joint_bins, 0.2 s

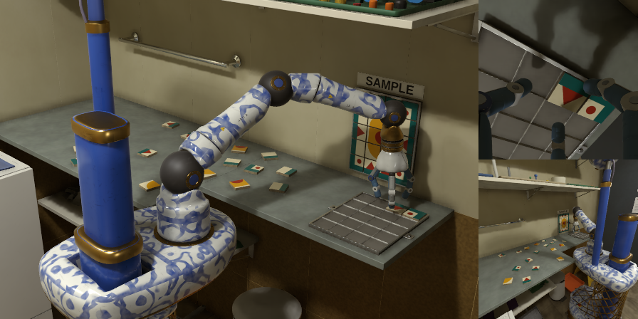R joints 4 54 -45 67 37 68 38, 591 -282 45, 6 -6 -100, 8 -99 7, 68, tips 0 -43 147, 36 21 147, -36 21 147. Torso joints 512. Base. Camera -816 -1154 838, 63 67 -39, 73 -68 1

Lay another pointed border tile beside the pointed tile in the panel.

107 110 127 158 119 118 119 123 128 128 128 128 128 128 128 128 128 128 128 128 128
